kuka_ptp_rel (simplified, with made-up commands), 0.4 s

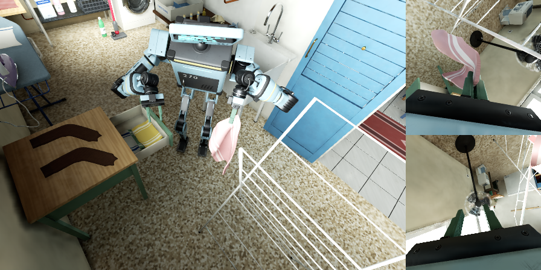R joints 76 37 -35 135 33 -81 38, 540 -134 1035, 82 38 -43, -42 91 0, 44. L joints 112 53 -52 129 73 -102 -27, 490 232 1079, 59 -7 -80, 80 -4 59, 4. Torso joints 376. Base. Camera 1139 139 1806, -59 -3 -81, -18 98 10

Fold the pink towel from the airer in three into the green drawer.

R: PTP_REL {A1 -0.16, A2 0.03, A3 -0.03, A4 -0.02, A5 -0.08, A6 0.12, A7 -0.01}
L: PTP_REL {A1 9.81, A2 -8.50, A3 -11.00, A4 -6.14, A5 0.98, A6 -4.43, A7 17.44}
L: GRIP(3.1)
